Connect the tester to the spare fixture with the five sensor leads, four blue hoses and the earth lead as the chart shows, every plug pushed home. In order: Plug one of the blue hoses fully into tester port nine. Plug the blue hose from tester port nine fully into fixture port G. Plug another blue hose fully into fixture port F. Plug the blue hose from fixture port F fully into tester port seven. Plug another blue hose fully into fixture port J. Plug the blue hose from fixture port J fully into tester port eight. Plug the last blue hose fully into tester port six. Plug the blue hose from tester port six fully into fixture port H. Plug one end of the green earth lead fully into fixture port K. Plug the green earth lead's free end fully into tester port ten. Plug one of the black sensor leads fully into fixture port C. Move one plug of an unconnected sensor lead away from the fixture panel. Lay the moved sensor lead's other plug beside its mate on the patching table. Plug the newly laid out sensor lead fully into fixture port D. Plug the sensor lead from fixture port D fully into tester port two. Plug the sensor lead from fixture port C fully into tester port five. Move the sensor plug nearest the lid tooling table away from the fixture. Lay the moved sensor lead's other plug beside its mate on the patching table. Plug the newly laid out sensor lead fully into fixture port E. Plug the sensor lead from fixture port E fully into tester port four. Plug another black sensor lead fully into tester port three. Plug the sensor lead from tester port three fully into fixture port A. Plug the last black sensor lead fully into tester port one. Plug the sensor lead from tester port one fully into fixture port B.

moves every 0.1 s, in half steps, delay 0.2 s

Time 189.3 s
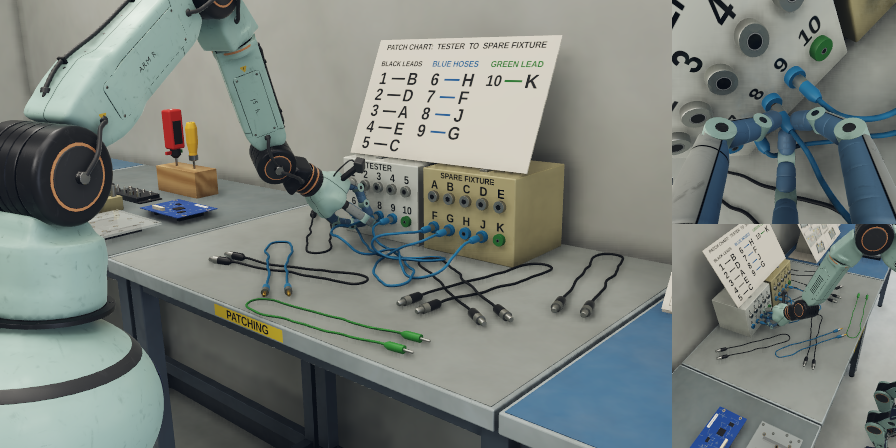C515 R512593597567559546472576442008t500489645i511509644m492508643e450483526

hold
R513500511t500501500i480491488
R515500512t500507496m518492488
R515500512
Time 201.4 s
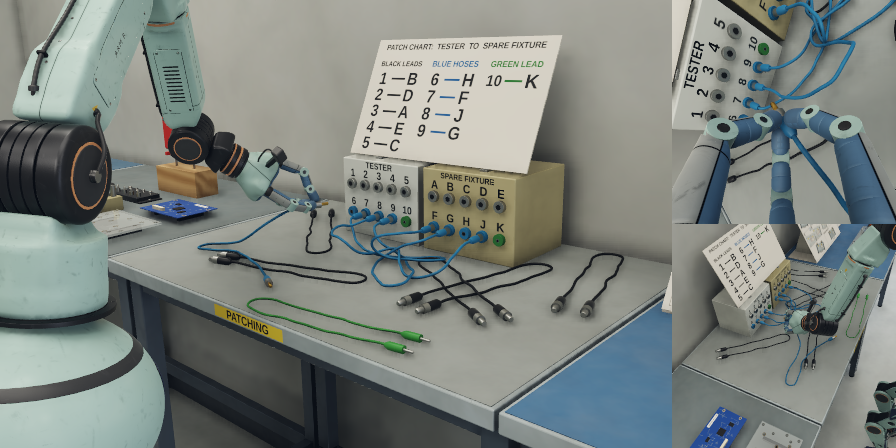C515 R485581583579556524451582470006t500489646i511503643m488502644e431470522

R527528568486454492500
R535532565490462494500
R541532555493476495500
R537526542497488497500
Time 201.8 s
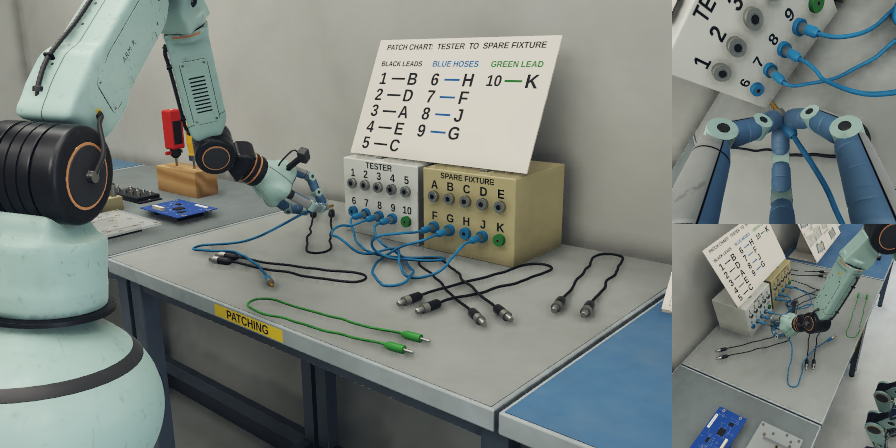C515 R489586597570557544470579447006t500489646i511503643m488502644e436475525

R531522531
R519512516
R507504505
hold
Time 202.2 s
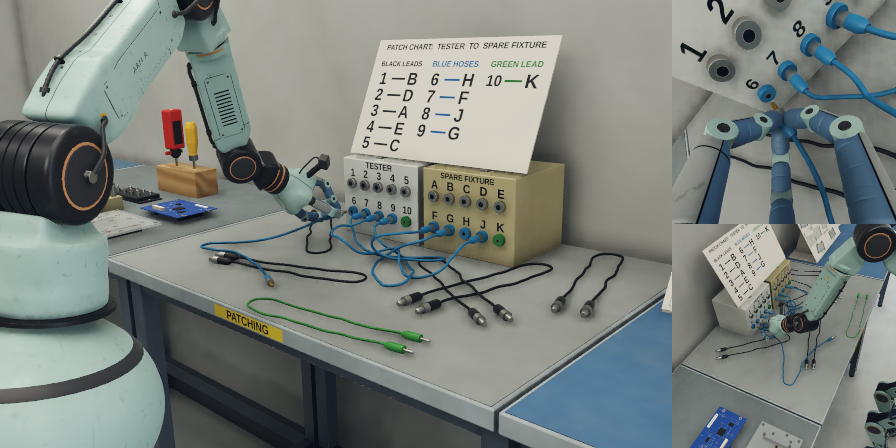C515 R496592606567557548476578442006t500489646i511503643m488502644e441482530

hold
R506494502500498500500
R511490504500496500500
R509496505
R504504506
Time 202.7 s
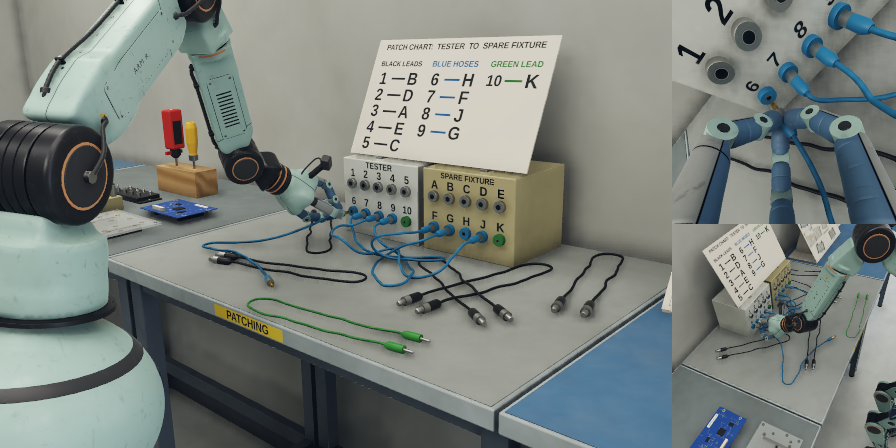C515 R497592606567556549476578443006t500489646i511503643m488502644e442483530

R502506505
R502504505
R503502503
R503500503
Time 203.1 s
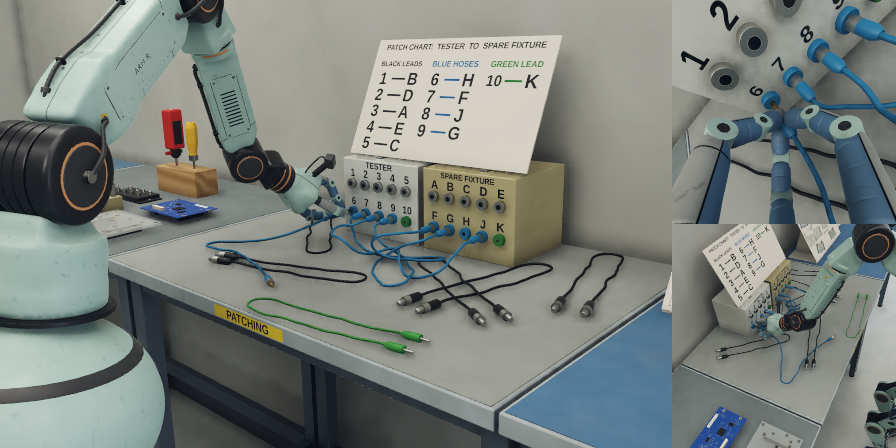C515 R498592608566556550477578442006t500489646i511503643m488502644e443484530

R503500503
R503500503
hold
hold
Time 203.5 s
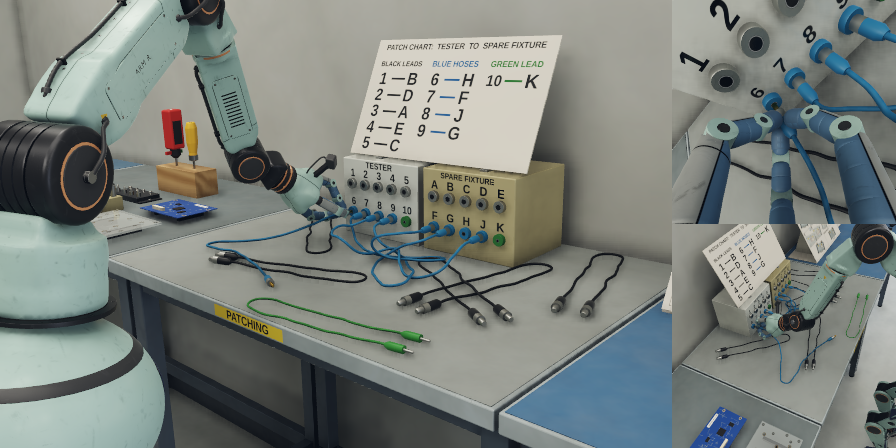C515 R498592608566556550477578442006t500490646i511503643m488503644e443484531

R507500505
R511498511
R509498510
R507500505t500498502
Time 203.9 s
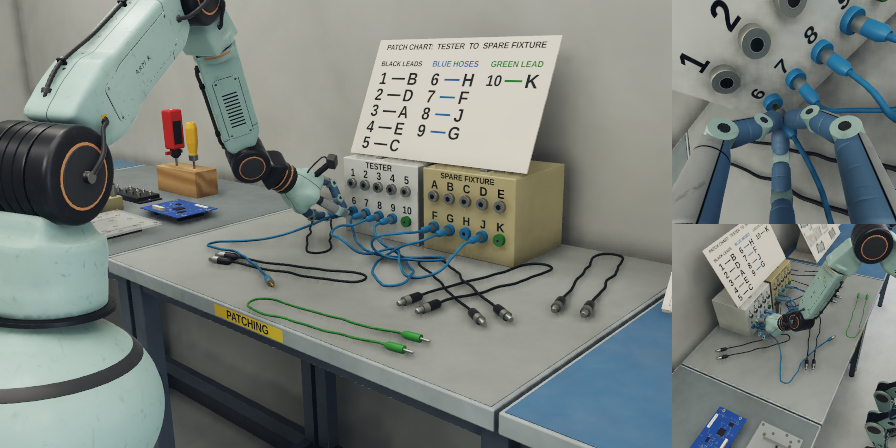C515 R499592609566556550477578442006t500490645i511503643m488503644e443484531

Rt500496503
Rt500494504
Rt500497502i490497495m511497495
R502500501t500501499i496499498m504499498
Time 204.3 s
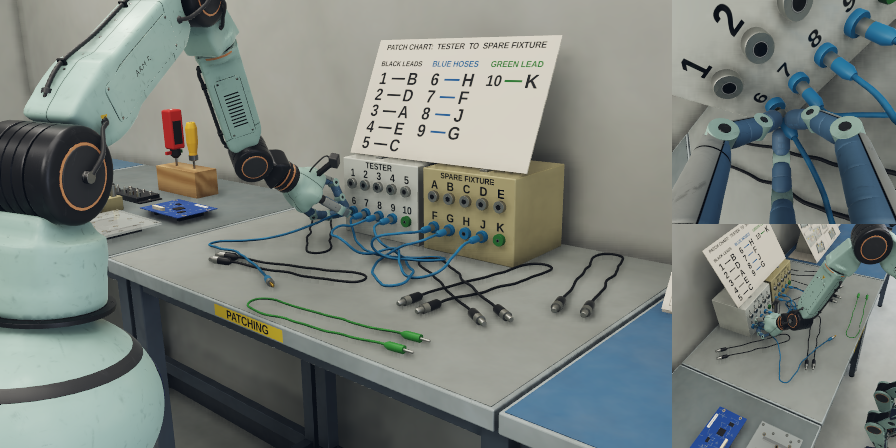C515 R500592610566557550476578442007t500488647i510504643m488503644e444485531

R500500500t500503497i501501500m499501500
R496500499500502500500t500500498i503502500m498502500
R493502495499504502500t500497499i503502500m497502500
R490502492499506502500
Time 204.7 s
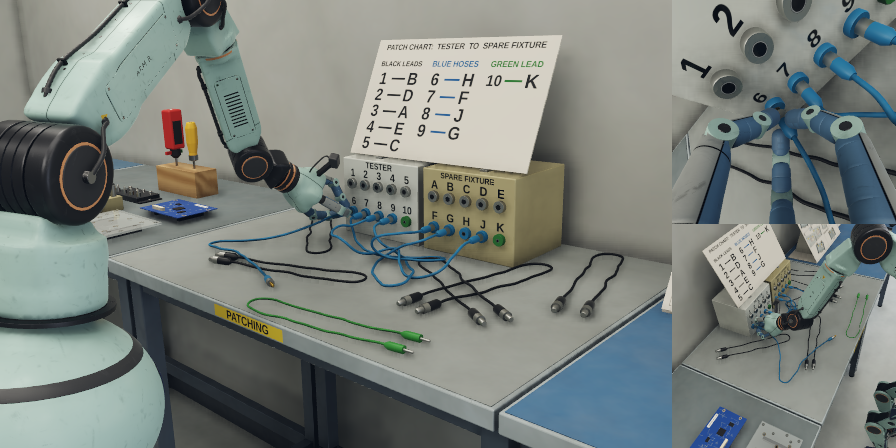C515 R500592610566556550476578442009t500487647i511504643m487504644e444485531

R487502490497506501500m499501500
R490502494t500496500i500501501m501501501
Ri501503502m500502501
Ri502503503m500503502
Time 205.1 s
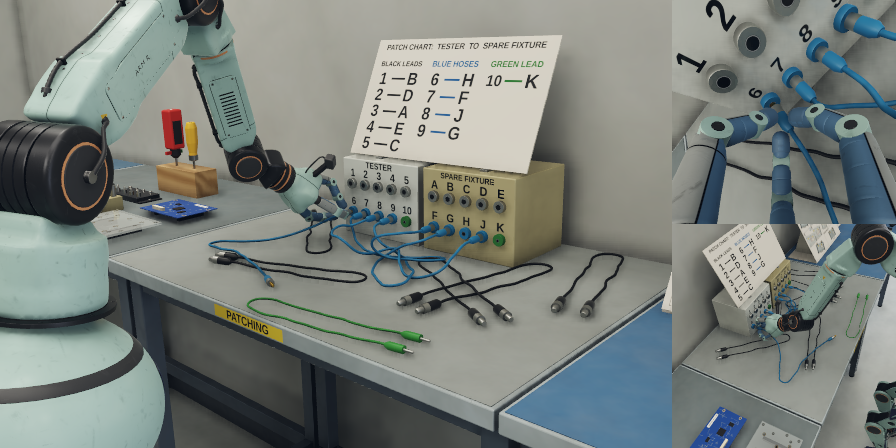C515 R498592608567558547473577443015t500485646i514505643m484506644e442484531

hold
Rt500505500i489495499m510496500
Ri481490489m519490489
Ri481490488m519490488
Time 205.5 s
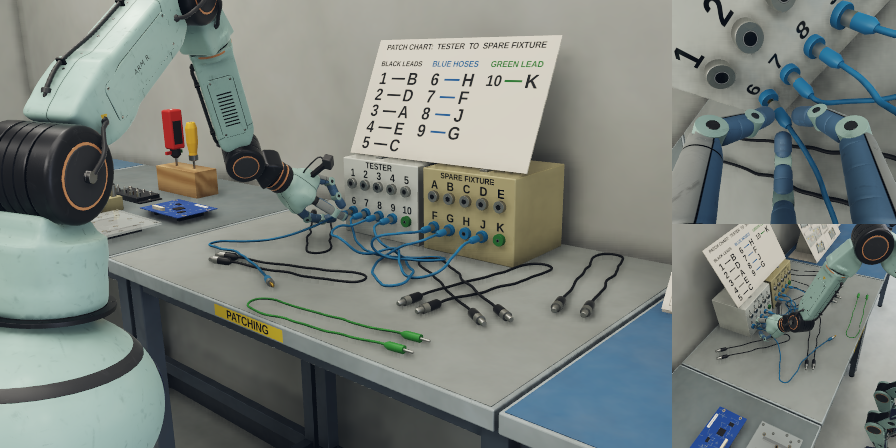C515 R497592608567558546473577442020t500481646i516508646m484508646e442484531

Ri482490487m518490487
Rt500502500i481493487m519493487
R500498500t500503500i480495487m520495487
Rt500504500i480496487
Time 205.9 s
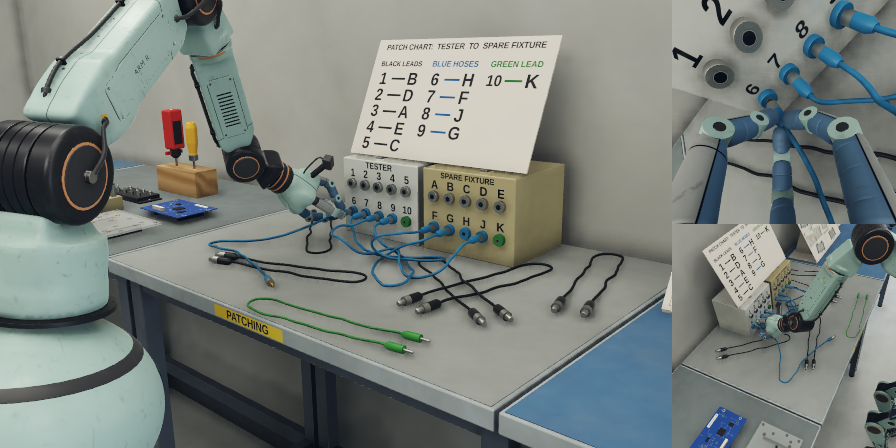C515 R497593608567558546473577442006t500485647i509502643m491502644e442484531

Rt500505499
Rt500506499
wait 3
R505500504
R510500508
R513500511
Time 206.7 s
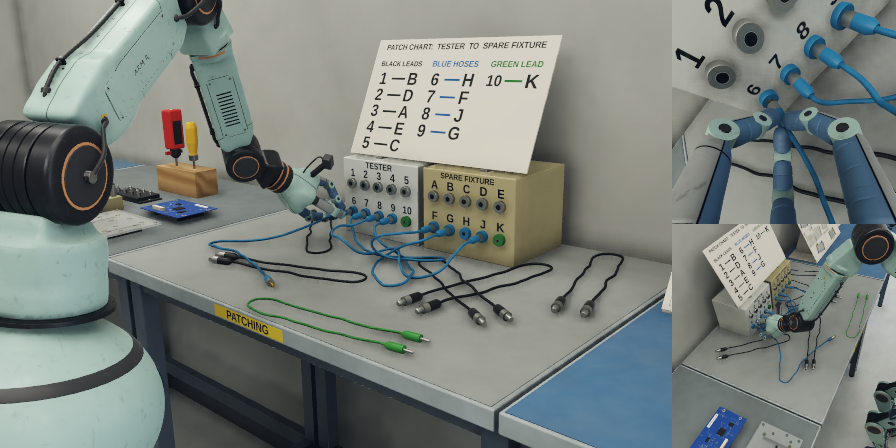C515 R497592608567558546473577442005t500487648i509503643m491503644e442484531

R516502515
R517502517
R518502515t500495499
Rt500492499
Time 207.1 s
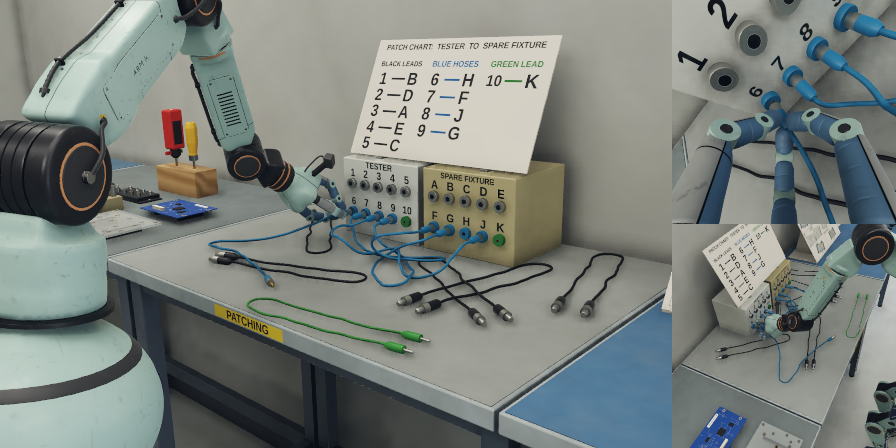C515 R498592609567558546473577442005t500489647i509506643m491506644e442485531

R511500511t500490498
Rt500494499
Rt500502501
Rt500498502i501502501m499501500
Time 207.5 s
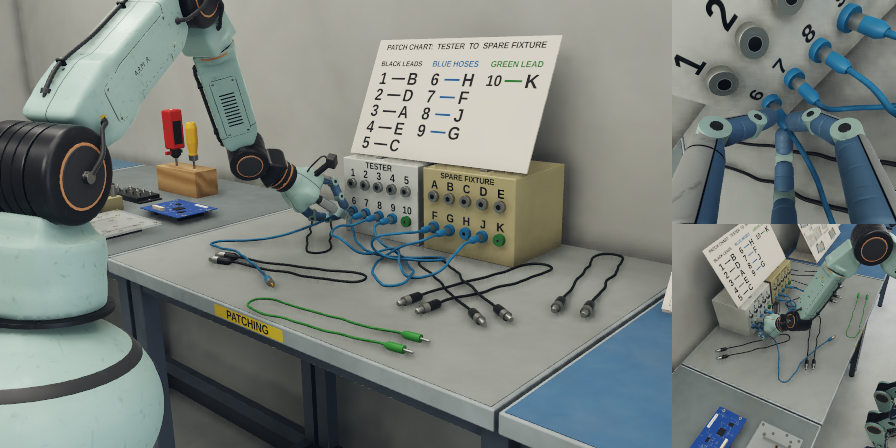C515 R499592609567558546473577442009t500483646i509505643m491505643e443485532

R506500507t500498501i513507505m487507504
R501502503i514508505m486507504
R497504497i514506504m487506504
R494500493i504502501m497501501
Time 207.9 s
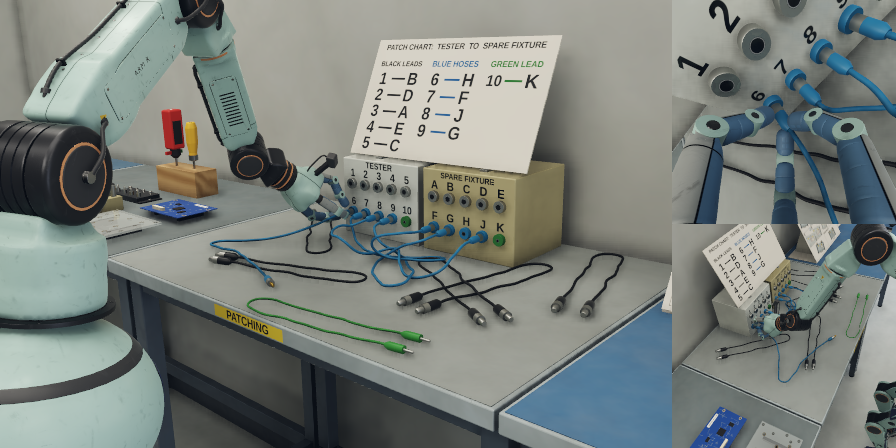C515 R499592610567558546473577442016t500480647i512508644m488508644e443485532

R491496490m502499500
R485490488i498499499m504498499
R471478480502502501500i497498499
R457466468504506501500
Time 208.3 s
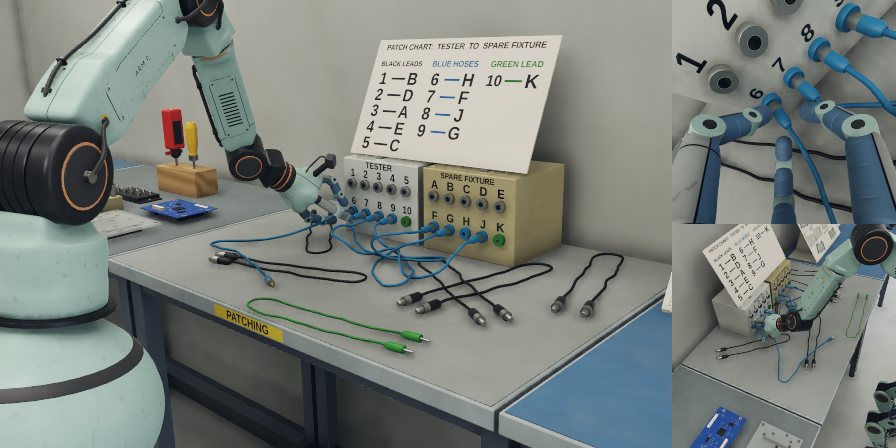C515 R498592609567558546473577442031t500479646i522512648m478512647e442484531

R446460451511526504500
R442460441519550507500
R447468438523562507500i499500500
R454476441523568507500
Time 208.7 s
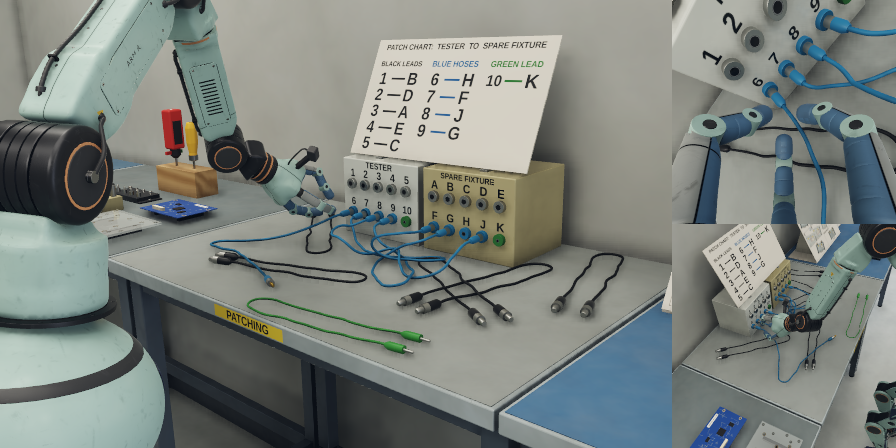C515 R490585601570557543467579449027t500479646i519511647m481511647e436477527

R463482447522572504500
R466486450520572504500
R467492453519572505500
R470496456517572505500
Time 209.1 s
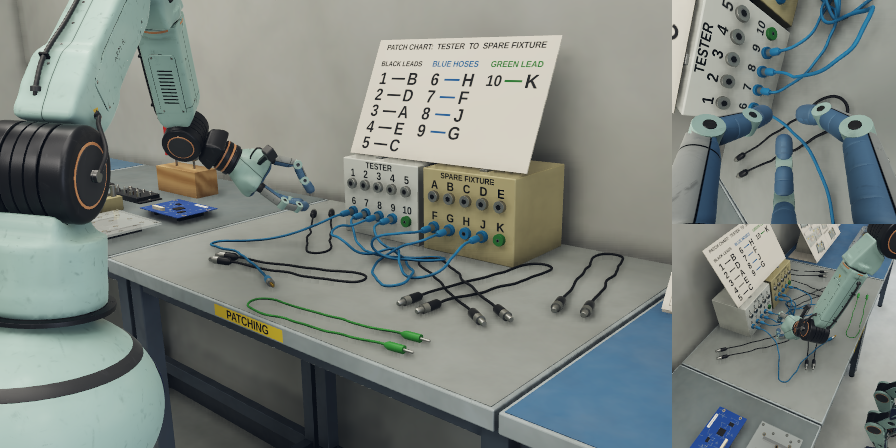C515 R480579588582555516447584485027t500479646i519511647m481511647e427474527

R469500458515574506500
R471504459512574507500
R473506459508574507500
R475508458505574508500
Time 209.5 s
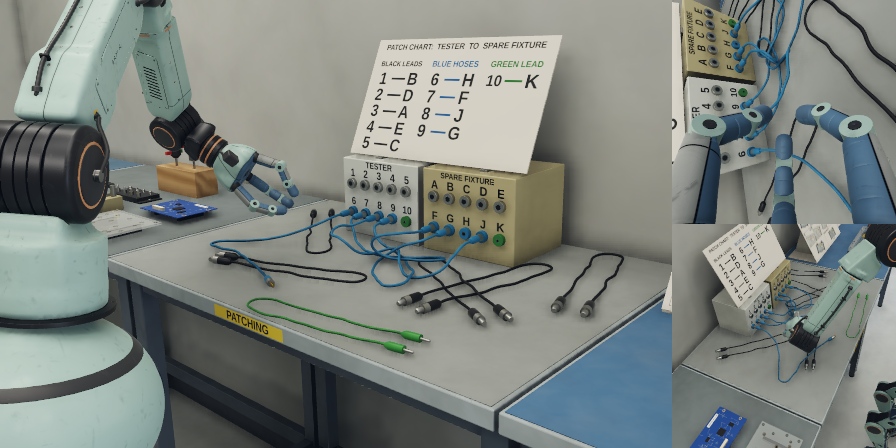C515 R473578577579558479447581526027t500479646i518511647m481511647e424477531

R477514455500574511500
R478520451495572513500
R483530450490566513500
R490538453487556512500
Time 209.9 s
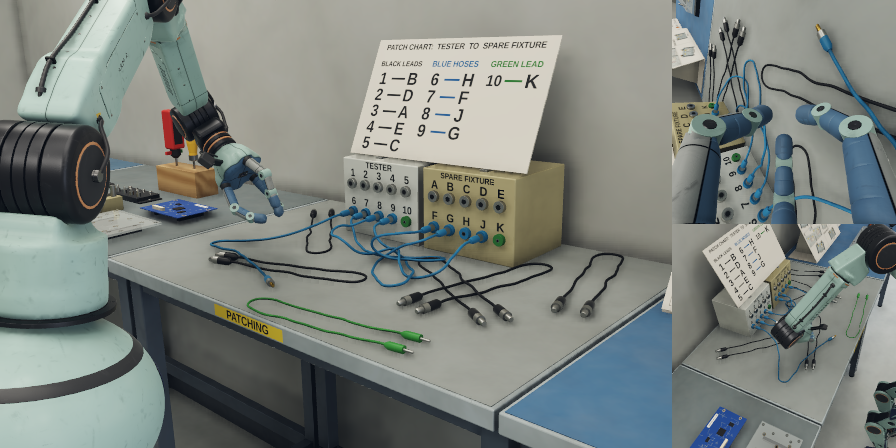C515 R467580566554563445465577554027t500479646i518511647m481511647e428483535

R497540463491536507500
R503534475
R501518486
hold
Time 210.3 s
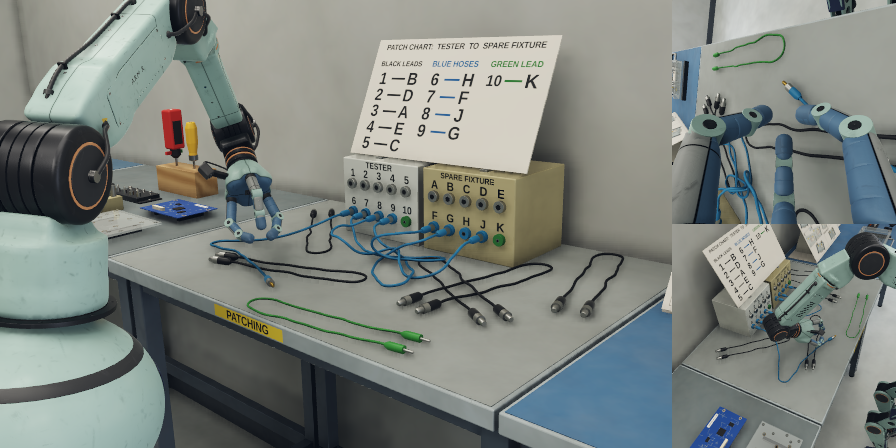C515 R463587556523562425482579559027t500479646i518511647m481511647e436491538

hold
hold
R507510483t500502499i496498498m504498498
R511518466500496500500t500508497i489494495m511494495
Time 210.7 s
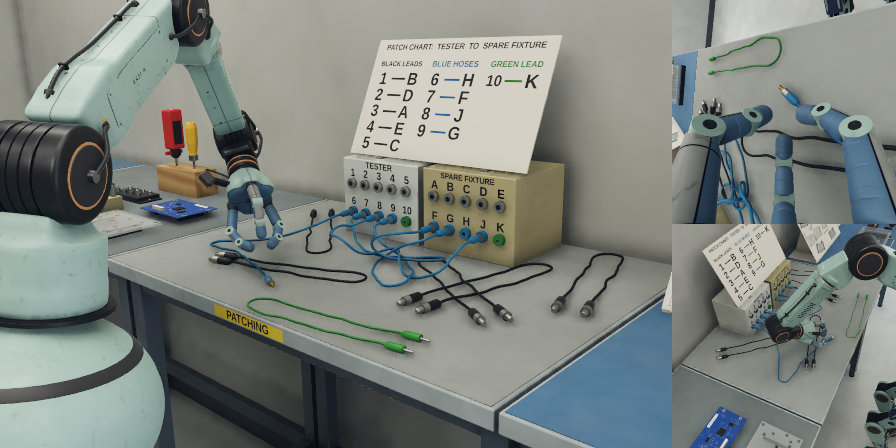C515 R463589554523561424483579559027t500479646i518511647m481511647e436492538

R513524456500494500500t500504499i495497498m505497498
R513528456500496500500t500509497i490494495m511494495
R511532466500498500500t500496502i505503503m495503503
R507532477500498500500i506503503
